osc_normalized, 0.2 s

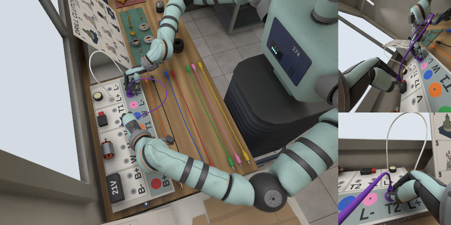R 618 -154 46, 38 58 -72, 85 -52 3, 0, tips 14 31 104, 13 49 106, 6 38 52. L 654 11 116, 28 -46 -84, -20 83 -52, 2, tips 13 -29 104, 13 -49 106, 6 -37 55. Base. Camera 589 328 746, -11 -44 -89, -95 30 -3

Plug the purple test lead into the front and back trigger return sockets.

[0.000, 0.000, 0.000, 0.000, 0.000, 0.000, 1.00, 0.000, 0.000, 0.000, 0.000, 0.000, 0.000, 0.000, 0.000, 0.000, -0.008, 0.046, 0.035, -0.075, 0.142, 0.152, 1.00, 0.003, -0.010, 0.000, 0.007, 0.003, -0.001, 0.000, 0.000, 0.000, 0.000, 0.000, 0.000]
